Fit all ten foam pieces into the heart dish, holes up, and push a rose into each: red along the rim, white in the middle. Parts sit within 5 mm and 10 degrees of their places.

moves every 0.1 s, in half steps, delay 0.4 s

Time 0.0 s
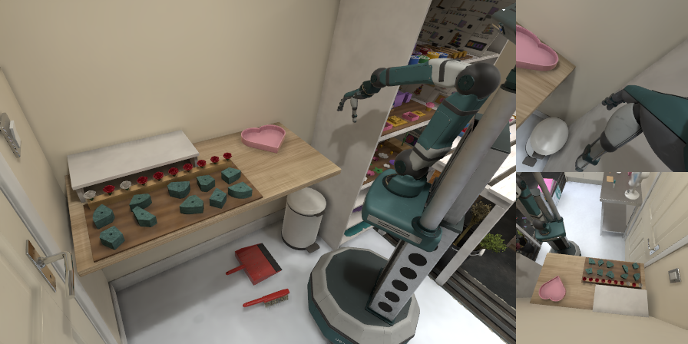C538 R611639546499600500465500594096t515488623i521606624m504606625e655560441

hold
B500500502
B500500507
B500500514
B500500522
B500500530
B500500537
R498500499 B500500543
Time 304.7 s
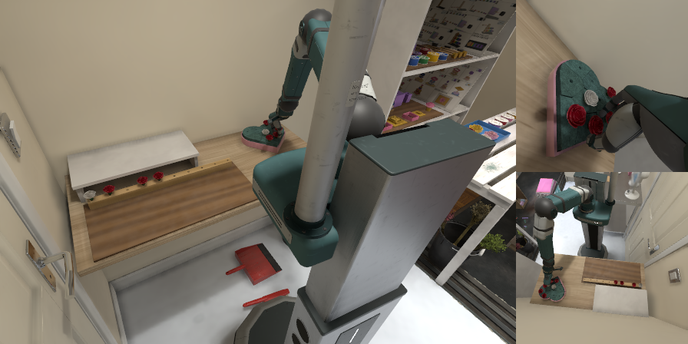C538 R532663539519598509461499592025t515519624i516575625m507544574e543538462

R410486434497482501500
R393494420499480502500
R387500414499476502500
R383502412497476501500
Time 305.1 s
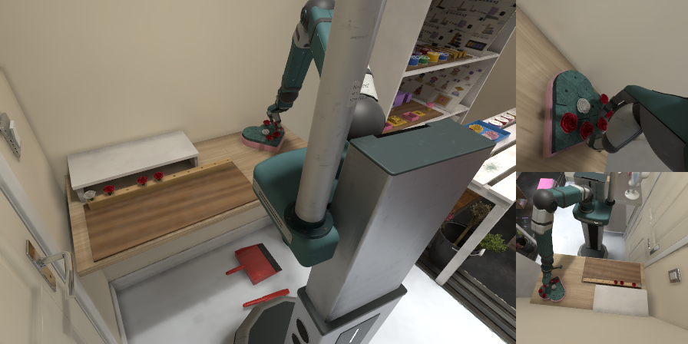C538 R528654536518598509459499591026t515519624i516575625m507544574e542529459

R381500412497474501500
R381500412497474501500
R381500412499474502500
R379500411499472502500
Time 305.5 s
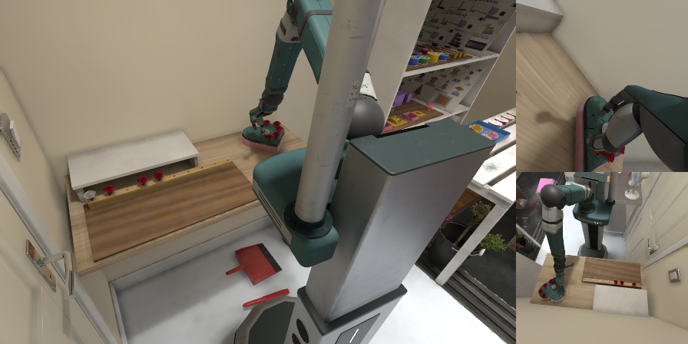C538 R507652520516598511445499584026t515519624i516575625m507544574e532523453

R380502409497472501500
R380500409497472501500
R382500410497472501500
R381500412497474501500
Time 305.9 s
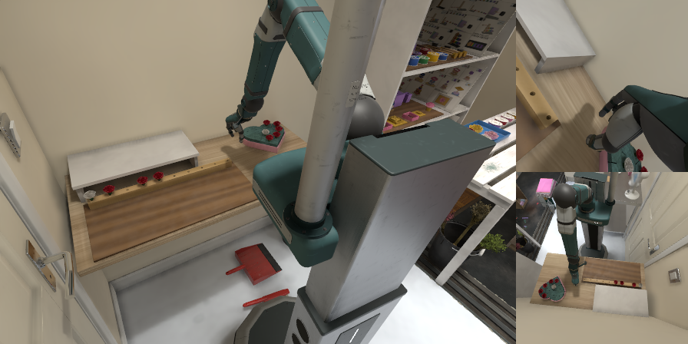C538 R483652503513598513431500572026t515519624i516575625m507544574e519521446

R380500409497474501500
R382500410497474501500
R380500409499474502500
R384502410499474502500
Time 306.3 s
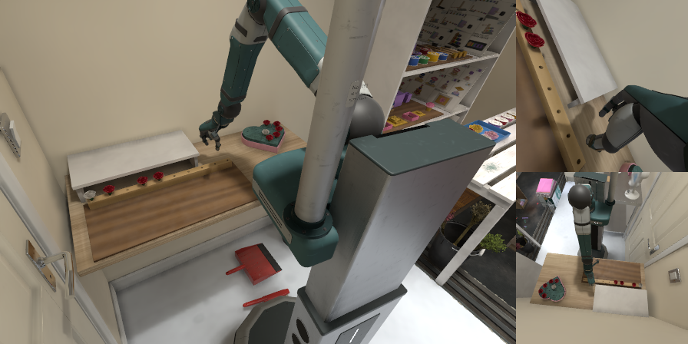C538 R459652486510598514418500557026t515519624i516575625m507544574e507520437

R393506415497478501500
R404510425497480501500
R430514444499486502500
R453514462499490502500
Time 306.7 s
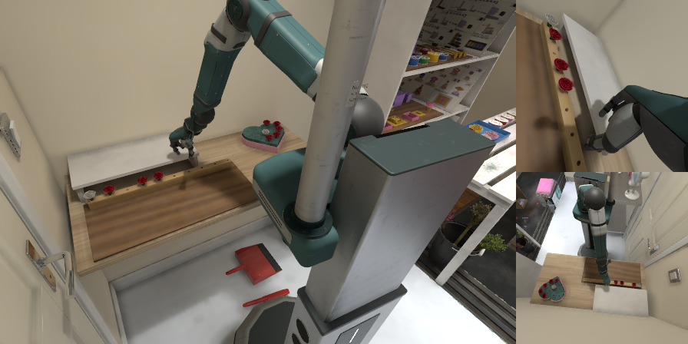C538 R435652468507599515409500541026t515518624i516575625m507544574e496523428

R477508480
hold
R499500497
hold
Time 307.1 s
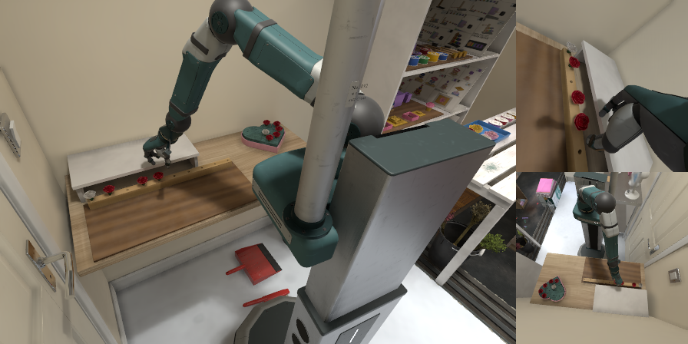C538 R418655456505599515404500529026t515519624i516575625m507544574e487528420

hold
hold
R502514501t500497500i499503500
R504526501
R504536501
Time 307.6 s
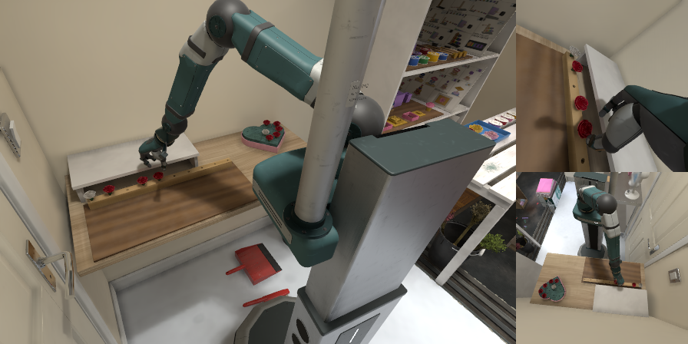C538 R416656454505599515404500528026t515518624i516575625m507544574e486529419

R501534503500500500500i500501500
R500532500
R500524500
R500514500
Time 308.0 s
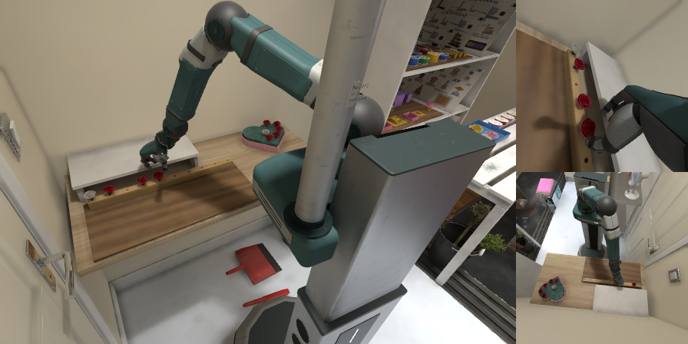C538 R417659454505599515404500528029t515516624i515577625m507544574e485531419

R500504500
hold
hold
Rt500506500i500494500
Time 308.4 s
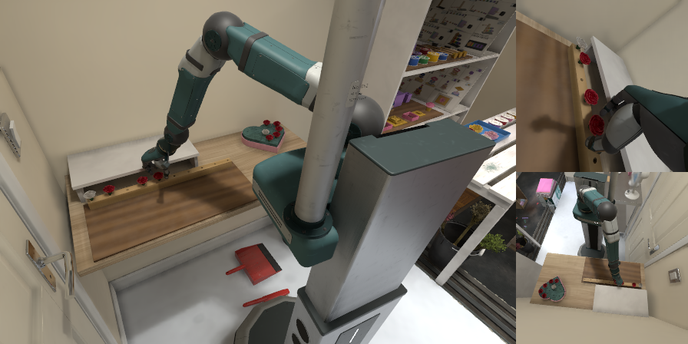C538 R417665454505599515404500528030t515516624i515578625m507544574e483537420

Rt500512500i500488500
hold
Rt501503500i501497500m500500499
Rm500500498
R502490501m500500497
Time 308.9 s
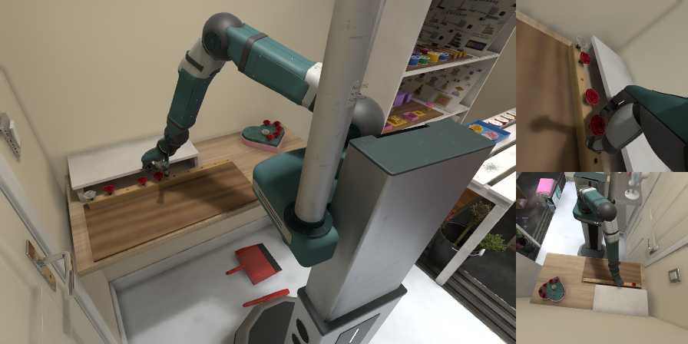C538 R417665454505599515404500528026t515518624i515575625m507544574e483537420

R502478501t500504499i500496499m500500497
R500460500
R500446500m500500498
R499436502
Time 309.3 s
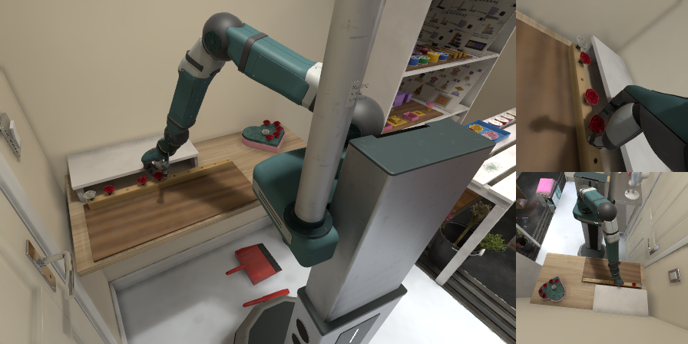C538 R417665454505599515404500528020t515522624i515571626m507544573e483537420

R505434506
R521440526500506500500
R543450549500512500500
R567472578498520499500
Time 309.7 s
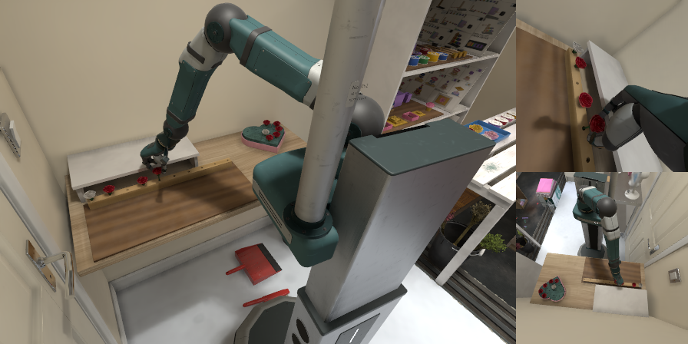C538 R417658454504599515404500528019t515523624i515570625m507544570e485531419

R583490596498524499500
R592500605500526500500
R592500607500526500500
R594500608501526498500
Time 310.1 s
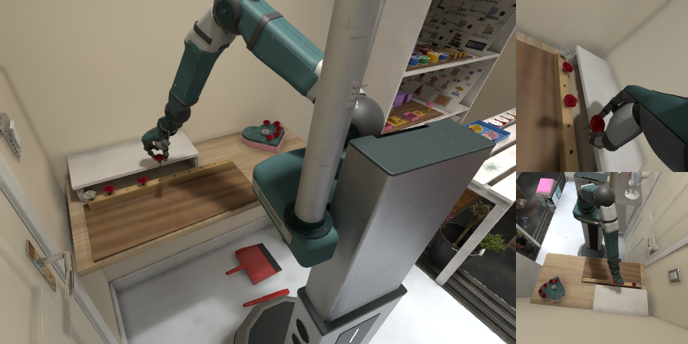C538 R421646459505599515405500532019t515523624i515570625m507544569e491522419

R593498609501526498500
R595500610501526498500
R596500608500526500500
R596500608502526501500
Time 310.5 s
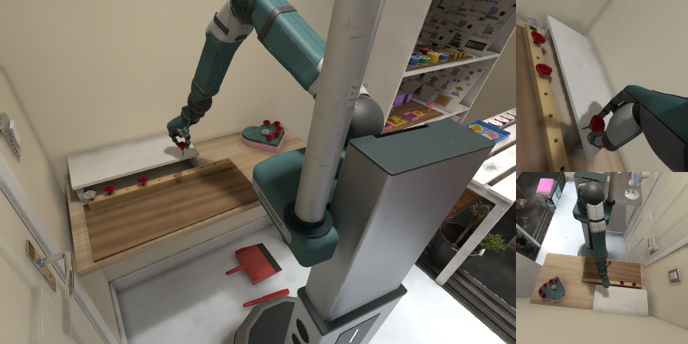C538 R438645478507599513413500549018t515524624i515570625m507544569e499519429

R596500608502524501500
R596500608501524498500
R596498608500524500500
R596500606500524500500
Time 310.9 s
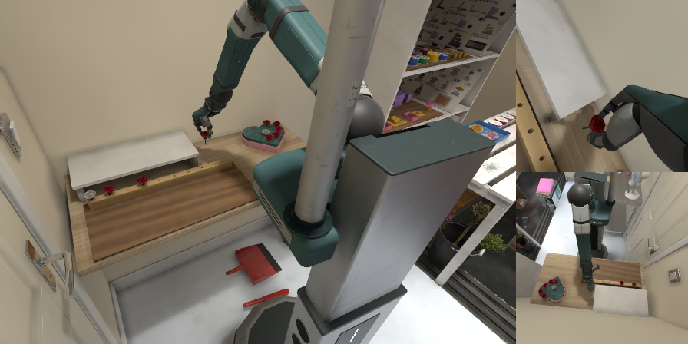C538 R457644500510599511423501564018t515524624i515569625m507544569e509520438

R596500606502522501500
R594500606503520499500
R594498606503520499500
R591500603500520500500
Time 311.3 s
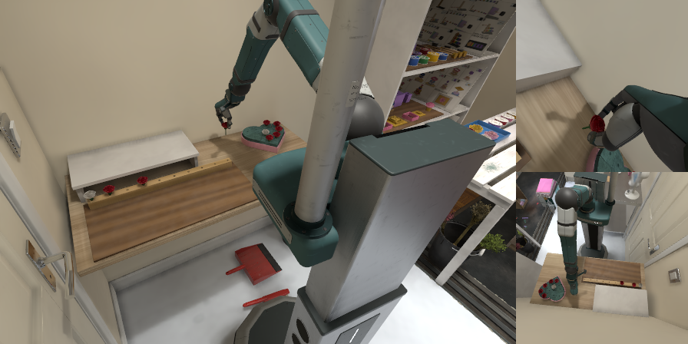C538 R478644524512599509437500578018t515524624i515569625m507544569e521525450

R583506594500518500500
R561524566502512501500
R535540536
R514544515502502501500
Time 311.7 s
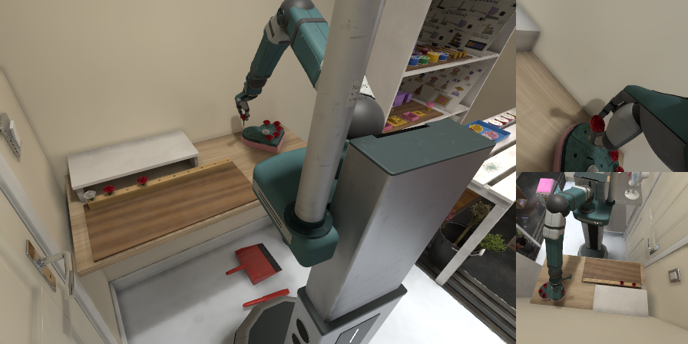C538 R495644542514599508448500585018t515524624i515569625m507544569e528531456

R505536504
R502522501
hold
hold
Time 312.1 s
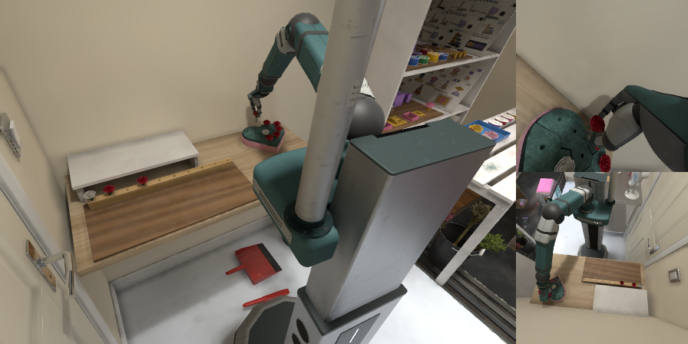C538 R508649556514599506456501590018t515524624i515569625m507544569e533541462

hold
hold
R498506499
R498512499
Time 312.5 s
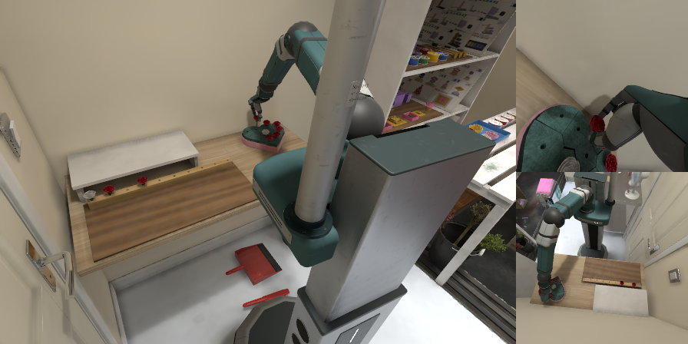C538 R508654557514599507457500590017t515524624i515569625m507544569e534546463

R498518499
R500520500
R500522500
R500524500
R501526498
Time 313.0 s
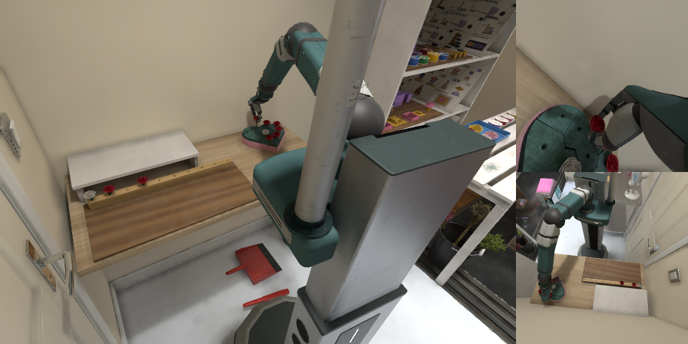C538 R508655557514599507457500590017t515524624i515569625m507544569e533547463

R501530498
R501526498
R500520500
R500510500
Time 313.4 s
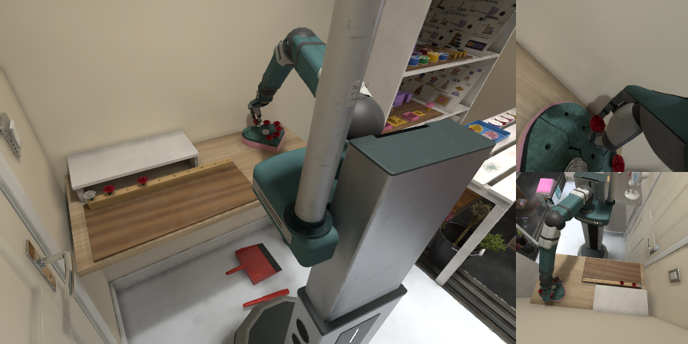C538 R508659557514599507457500590017t515524624i515569625m507544569e533550464

hold
hold
hold
Rt500501500i500499500
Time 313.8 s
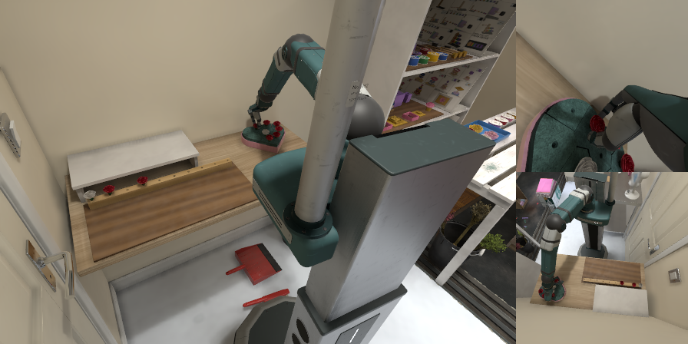C538 R508665557514599507457500590017t515524624i515569625m507544569e533554464

Rt500499500i500501500
Rt500496500i500504500
Rt500496500i500504500
Ri500504500
Rt500498500m500500503
Ri500502500m500500504
hold
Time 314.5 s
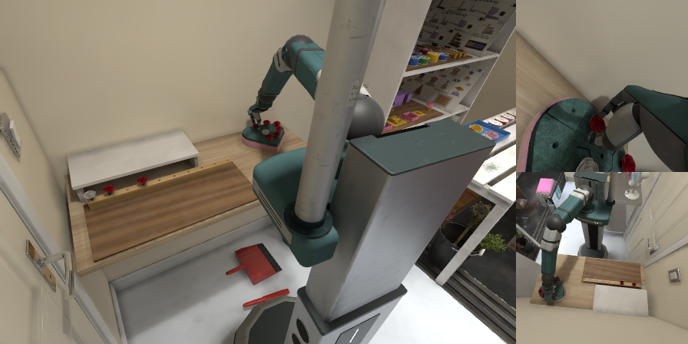C538 R508665557514599507457500590019t515523624i515570625m507544569e533555464

Rt500499500m499500502
R500496500m499500502
R500484500
R500468500m500500501
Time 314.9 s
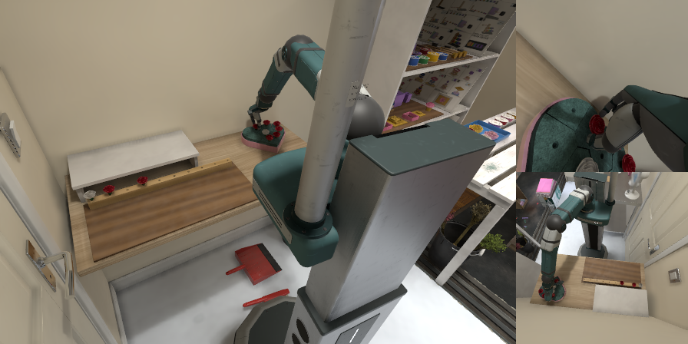C538 R508665557514599507457500590025t515520624i515575625m507544572e533555464

R500452500
R497446495
R477454474500494500500
R452470447500490500500
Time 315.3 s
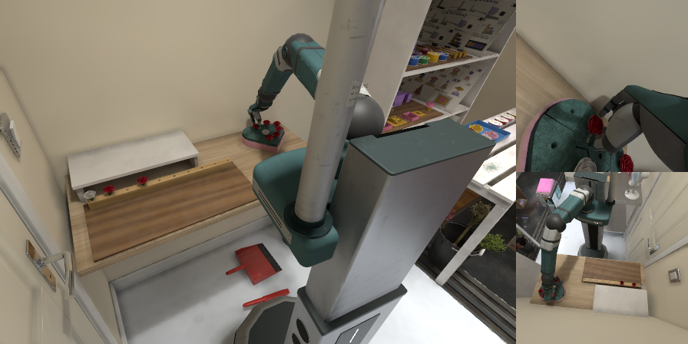C538 R508663557514599507457500590025t515519624i515575625m506544574e533554464

R426486422500484500500
R414496408498482499500
R406500399498480499500
R404500398498478499500
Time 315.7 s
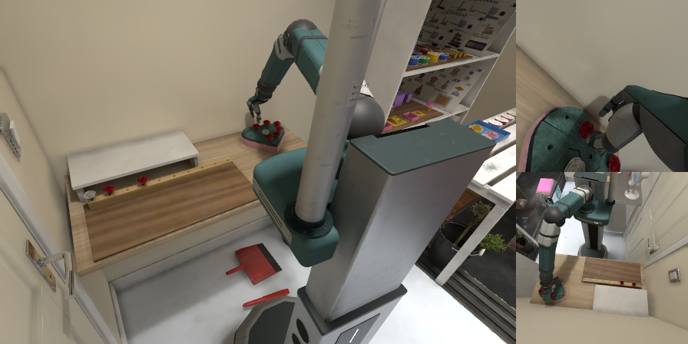C538 R503653552514599508453499588026t515519624i515575625m506544574e531541461

R404500398500478500500
R404500398500478500500
R403500398498476499500
R403500398498476499500
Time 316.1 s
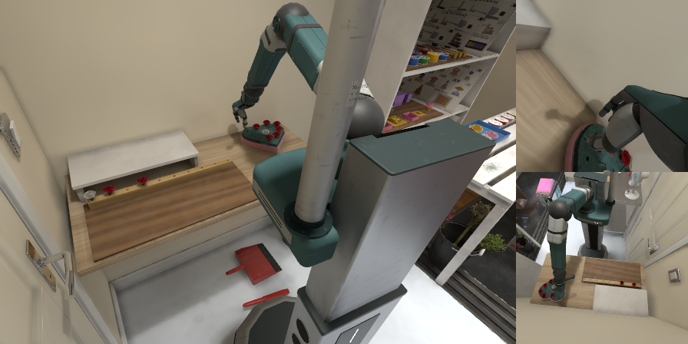C538 R487652535513599509443500582026t515519624i515575625m506544574e524534456

R403500396498476499500
R403500396499476502500
R403502396500474500500
R403502396500474500500
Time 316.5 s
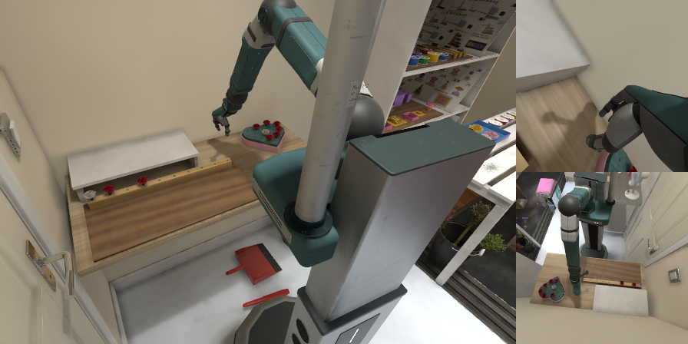C538 R468652514511599511430500571026t515519624i515575625m506544574e514529448

R403500396498474499500
R403498396498476499500
R401498395499474502500
R403500396499474502500
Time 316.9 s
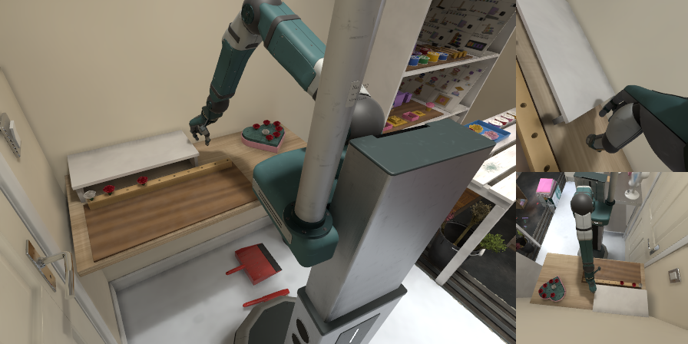C538 R449653494509599513418500558026t515519624i515575625m506544574e504526439

R406502394500476500500
R407502397500476500500
R413506403500478500500
R424510415499482502500
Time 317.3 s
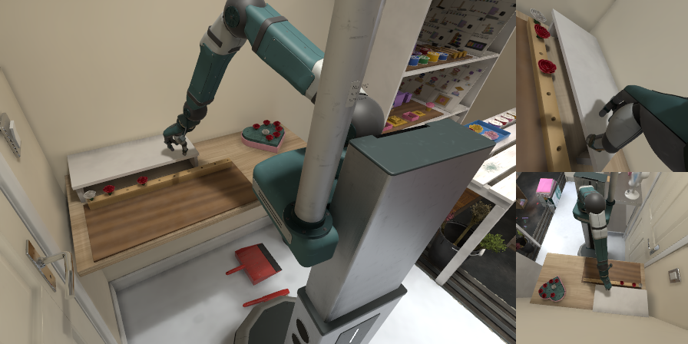C538 R429652474507599514409500542026t515519624i515575625m506544574e494527429

R443514436499486502500
R461512458499492502500
R482508477500496500500
hold
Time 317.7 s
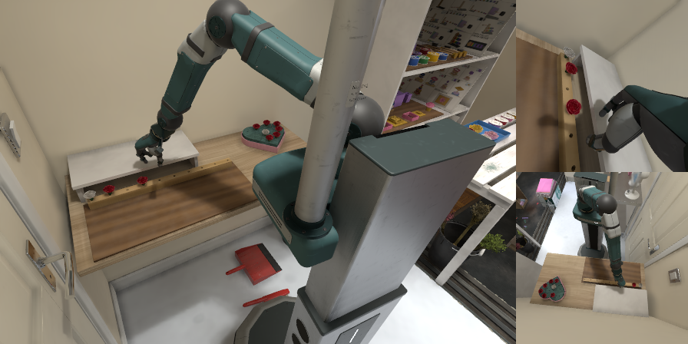C538 R411653454505599515404501526026t515519624i515575625m506544574e486530419

hold
hold
hold
R502514501t500497500i500502500
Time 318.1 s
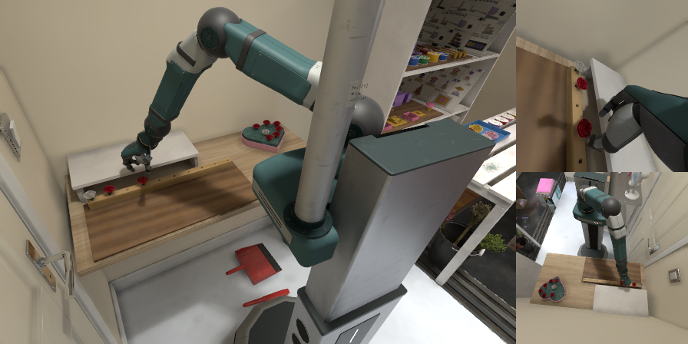C538 R404656447504599515402500521026t515519624i515575625m506544574e481534414

R502526501
R502536501i500502500
R499534502
R502532501
R502524501
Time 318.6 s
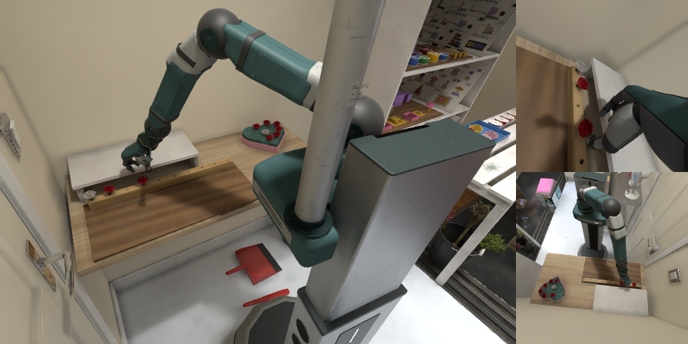C538 R404658447504599515402500521028t515517624i515577625m506544574e481536415

R502516501
R500506500
hold
hold
